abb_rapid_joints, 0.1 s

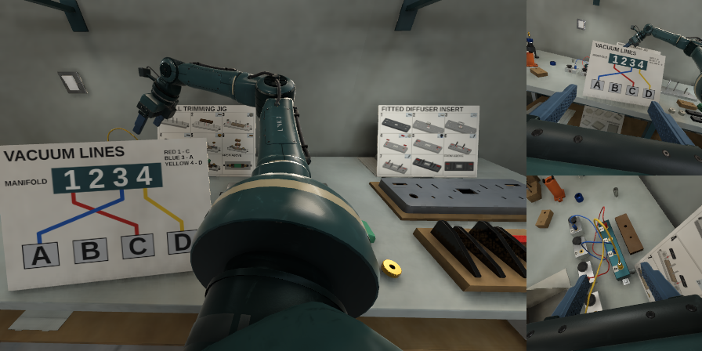R joints -14 112 17 71 121 -57 165, 525 -589 237, 68 2 -73, 2 -100 -1, 79. L joints 25 25 7 132 -83 76 -22, 382 111 225, 28 -96 -7, -96 -28 -3, 110. Torso joints 299. Base. Head -79 32. Camera 46 -88 400, 16 -84 -52, -98 -18 0
T_ROB_R: MoveAbsJ [-14.1,112.2,16.8,70.5,121.0,-56.8,164.7], vmax, fine, tool0;
T_ROB_R: g_MoveTo 79.5;
T_ROB_L: MoveAbsJ [24.8,25.2,6.8,131.5,-83.4,75.8,-21.9], vmax, fine, tool0;
T_ROB_L: g_MoveTo 110.0;
Set_torso [299.2];
Set_base [0.0,0.0,0.0];
Set_head [-79.5,31.5];

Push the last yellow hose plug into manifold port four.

T_ROB_R: MoveAbsJ [-14.3,113.6,17.7,68.8,122.2,-59.4,163.7], vmax, fine, tool0;
Set_base [0.1,0.1,0.0];
